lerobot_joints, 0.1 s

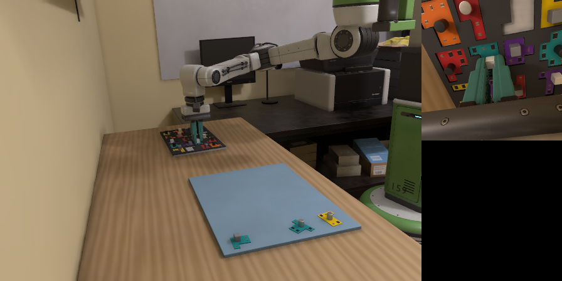R joints 81 81 -97 108 79 -86 127, 764 -293 27, 1 0 -100, 99 -17 1, 11. Torso joints 392. Base. Camera 1226 793 404, -41 -86 -32, -89 45 -6
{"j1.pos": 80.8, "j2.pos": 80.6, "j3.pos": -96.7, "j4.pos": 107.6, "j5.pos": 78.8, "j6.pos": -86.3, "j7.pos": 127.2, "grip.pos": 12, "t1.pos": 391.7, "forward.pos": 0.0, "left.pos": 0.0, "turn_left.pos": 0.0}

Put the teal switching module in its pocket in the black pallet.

{"j1.pos": 80.5, "j2.pos": 80.7, "j3.pos": -96.5, "j4.pos": 107.1, "j5.pos": 79.3, "j6.pos": -86.7, "j7.pos": 127.0, "grip.pos": 27, "t1.pos": 391.7, "forward.pos": 0.0, "left.pos": 0.0, "turn_left.pos": 0.0}
